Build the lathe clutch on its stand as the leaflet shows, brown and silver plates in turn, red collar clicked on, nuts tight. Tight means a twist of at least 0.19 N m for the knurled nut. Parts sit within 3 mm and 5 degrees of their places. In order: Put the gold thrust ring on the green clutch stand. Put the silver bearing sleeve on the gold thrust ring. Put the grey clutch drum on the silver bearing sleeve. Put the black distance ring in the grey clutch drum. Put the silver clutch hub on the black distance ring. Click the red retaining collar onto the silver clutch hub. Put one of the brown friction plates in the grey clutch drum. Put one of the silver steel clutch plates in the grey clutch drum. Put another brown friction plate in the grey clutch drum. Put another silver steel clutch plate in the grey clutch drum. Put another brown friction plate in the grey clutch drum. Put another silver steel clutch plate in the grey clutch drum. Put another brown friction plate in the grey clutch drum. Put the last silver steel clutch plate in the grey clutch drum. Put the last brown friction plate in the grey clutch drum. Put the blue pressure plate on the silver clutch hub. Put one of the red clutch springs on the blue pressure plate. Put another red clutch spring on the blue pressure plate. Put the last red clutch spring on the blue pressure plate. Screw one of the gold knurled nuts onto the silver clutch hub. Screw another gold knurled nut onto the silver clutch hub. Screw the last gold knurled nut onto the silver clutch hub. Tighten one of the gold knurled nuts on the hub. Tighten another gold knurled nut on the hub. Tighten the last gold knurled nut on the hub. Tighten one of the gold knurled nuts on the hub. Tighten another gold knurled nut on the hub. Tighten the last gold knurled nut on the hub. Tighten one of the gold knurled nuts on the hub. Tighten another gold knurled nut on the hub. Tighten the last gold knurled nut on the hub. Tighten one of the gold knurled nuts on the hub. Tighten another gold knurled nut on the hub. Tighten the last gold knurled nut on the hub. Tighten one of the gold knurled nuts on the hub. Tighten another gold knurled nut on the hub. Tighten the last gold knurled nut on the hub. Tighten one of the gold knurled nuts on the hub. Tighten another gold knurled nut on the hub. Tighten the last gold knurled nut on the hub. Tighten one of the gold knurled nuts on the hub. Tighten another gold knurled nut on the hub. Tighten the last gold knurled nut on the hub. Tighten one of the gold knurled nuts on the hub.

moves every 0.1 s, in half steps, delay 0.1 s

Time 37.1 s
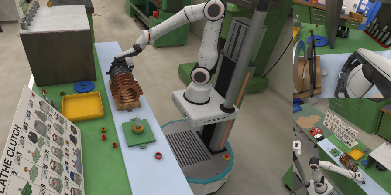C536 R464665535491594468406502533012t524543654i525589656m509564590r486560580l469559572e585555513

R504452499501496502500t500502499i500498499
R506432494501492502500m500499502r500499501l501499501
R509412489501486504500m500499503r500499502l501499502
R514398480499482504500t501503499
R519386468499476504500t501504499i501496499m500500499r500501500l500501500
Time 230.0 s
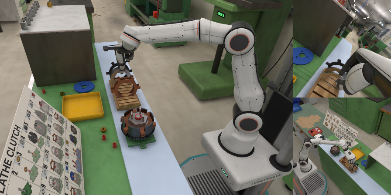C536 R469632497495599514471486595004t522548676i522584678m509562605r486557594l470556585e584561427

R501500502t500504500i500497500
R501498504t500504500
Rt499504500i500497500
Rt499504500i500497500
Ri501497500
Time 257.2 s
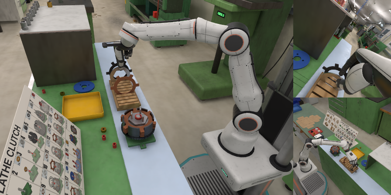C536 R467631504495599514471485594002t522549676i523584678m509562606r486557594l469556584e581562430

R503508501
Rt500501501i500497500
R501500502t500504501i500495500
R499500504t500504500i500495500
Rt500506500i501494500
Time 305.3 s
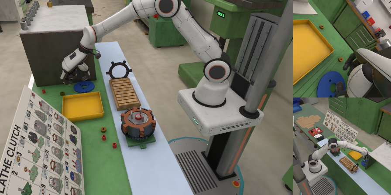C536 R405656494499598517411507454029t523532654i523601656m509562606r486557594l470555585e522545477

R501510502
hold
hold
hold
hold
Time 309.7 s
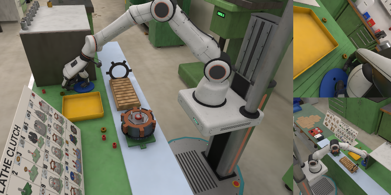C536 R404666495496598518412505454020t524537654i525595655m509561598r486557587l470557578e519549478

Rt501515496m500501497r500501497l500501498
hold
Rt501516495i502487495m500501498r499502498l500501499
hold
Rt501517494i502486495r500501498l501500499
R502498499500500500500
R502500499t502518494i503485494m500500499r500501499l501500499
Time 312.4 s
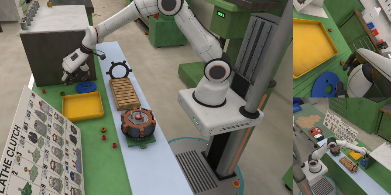C536 R408653491490597523421506439027t523533656i523600656m509561606r486557594l469555585e526541476

R509516497503482501500
R506520500500492500500
R504518501
R504510501500500500500
hold
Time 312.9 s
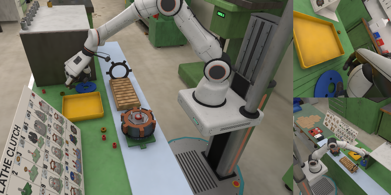C536 R409657490485596524431507428028t523532655i523601656m509561606r486557594l469555585e525542477

hold
hold
hold
R502502499
R502506499
R502508499
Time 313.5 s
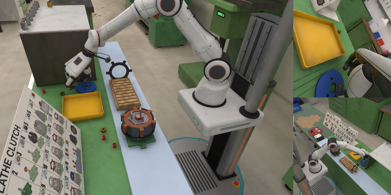C536 R410658490485596524431507428028t523532655i523601656m509561606r486557594l469555585e525542477

R502508499
R502508499
R502508499
R502508499
R502510499
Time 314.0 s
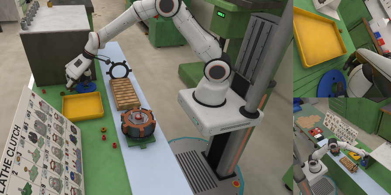C536 R409661490485596524431507428028t523532655i523601656m509561606r486557594l469555585e524543477

R502508499
R502508499
R502508499
R502508499
R502508499
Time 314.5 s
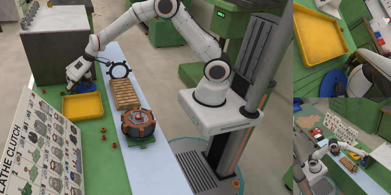C536 R409664490485596524431507428028t523532655i523601656m509561606r486557594l469555585e523545478

R502508499
hold
hold
R502498499i500501501
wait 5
R503498501t500508500i500496501
Ri500495500
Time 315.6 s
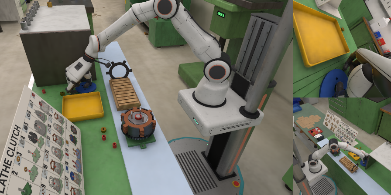C536 R409665490485596524431507428027t524532655i523601656m509561606r486557594l469555585e522545478

Rt500503500
Rt501499499i501495500
Ri501495500
Ri500495500
R504502499t501507498i501495498m500500498r500500498l501501498
R504506499t501516495i502488494m500500495r500500496l501501496
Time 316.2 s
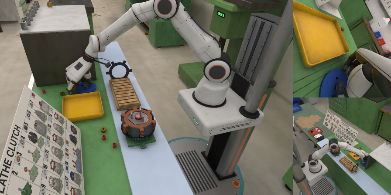C536 R409665490485596524431507428021t524535655i524593657m509561606r486557594l469555585e522545478

R504510499t502524492i503481491r500500496
R504510499m500500495r500500496l501501496
Rt504524491i504480491m500500495r500500496l501501496
Rr500500496
Rm500500496r500501496l500501497
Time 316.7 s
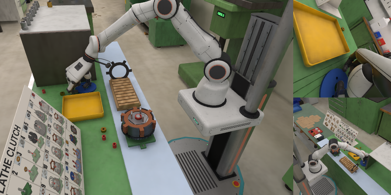C536 R409665490484596524431507428020t523536655i524593656m509562598r486557588l470557579e522545478

Rm500500496r500501496l500501497
hold
Rm500500496r500501496l500501497
hold
R502500499t503520493i502483493m500501497r499502498l500501498
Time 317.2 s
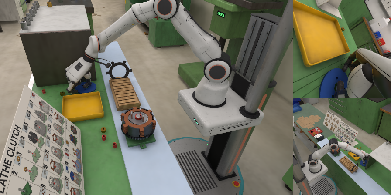C536 R409665490484596524431507428020t523536655i525593656m509562592r486558582l470558575e522545478

R504502499500504500500t503518494i502485494m500502498r499502499
R504502501500508500500t503516495i502487495r499502499
R504500501498514501500t503515495i502488495r500502499
R504498501498522501500t503514495
R507498502500528500500i502489496
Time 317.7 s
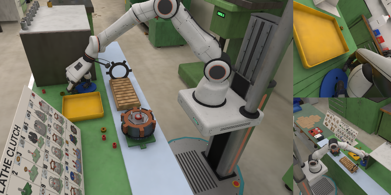C536 R409665491486596525427507432020t523537655i525593656m509564589r486560580l469559573e522545477

R507498502501530502500t503513495i502489496
R507498502501530502500
R507498502500532500500i501490496
R508498504500532500500t503512496
R508498504501530502500
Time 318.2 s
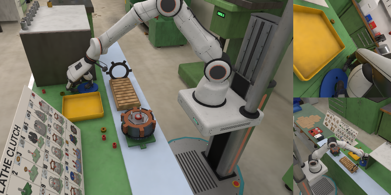C536 R411665492493596527411507454020t523537655i525593656m509564589r486561580l469559573e525542474

R507498502503528501500
R507498502503526501500
R507498502501524502500
R508498504501524502500
R508500504500526500500
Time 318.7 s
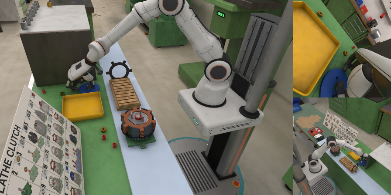C536 R412665493500596528403506478020t523537655i524593656m509564589r486561580l469559573e526540471

R508500504500526500500
R510498505503526501500
R510498505503526501500
R508498504502524499500
R506498504502518499500
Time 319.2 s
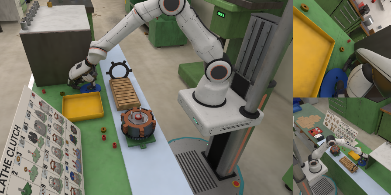C536 R414665495506596527400506502020t523537655i524593656m509564589r486561580l469559573e526540469

R505498502501512502500
R504498501501508502500
hold
hold
Rt502509497i501492497
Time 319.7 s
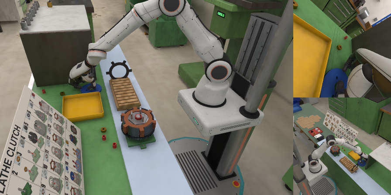C536 R415665495509596526401505513020t524537655i524593656m509564589r486561580l469559573e526540468

Rt500503499i500497499
Rt500499500i500501500
Rt500498500
Rt500498500i500502500
Rt500497500i500503500
Rt499495501i499507500m500499503r500499502l500499502
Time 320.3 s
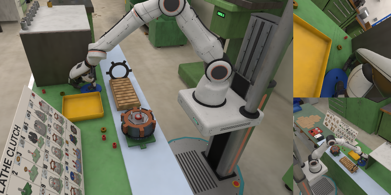C536 R415665495509596527401505513023t523535655i524595656m509564589r486561580l469559573e526540468

Rt500497500i499508500m500499508r500498506l500499504
Ri499507500m500498510r500498505l500498504
Rt500500499m500499510r500498509l502496505
Rm500500508l501497505
Rr500499507l501499504
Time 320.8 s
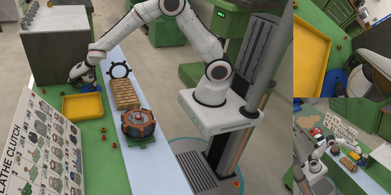C536 R415665495508596527401505513030t523532655i523604656m509561601r486558589l470555579e526540468

Ri500499500r500500503l501500503
Rm500500501r500500502l501500502
Rl500500502
Ri500499500
R502494499i500498500l500501502
R502486499
R502478499500498500500
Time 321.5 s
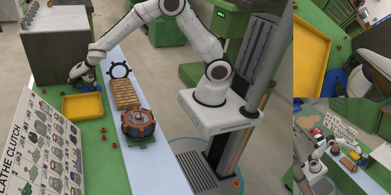C536 R415665495509596527401505513029t523532655i523602656m509562605r486557594l470555584e526540468

R502476499499496498500
R503478497497492497500
R502482495494490496500
R503484497494488496500
R501488496492486496500
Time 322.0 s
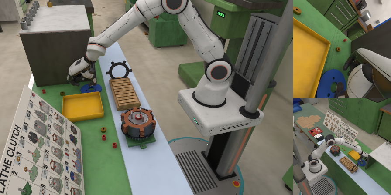C536 R415660494509596525401508507029t523532655i523601656m509562605r486557594l470556585e528538468

R501490496492484496500
R502490495492484494500
R502490495490484495500
R502488495489482498500
R502488495489480498500
